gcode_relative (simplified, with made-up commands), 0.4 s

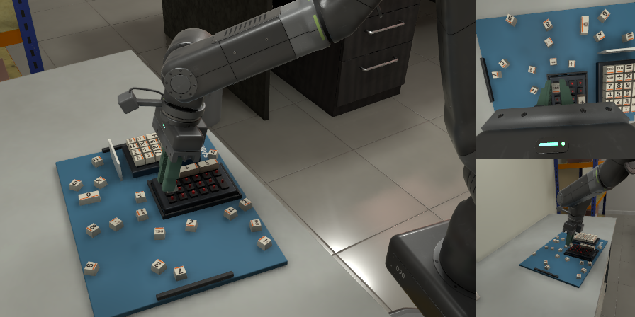R 550 -251 76, 26 0 -97, 3 -100 0, 15. Base. Camera 697 492 685, -28 -75 -60, -94 35 -1

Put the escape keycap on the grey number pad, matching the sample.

G91 G1 X-0.4 Y-0.3 Z-6.8 A0.1 B0.0 C-0.1 S11.2
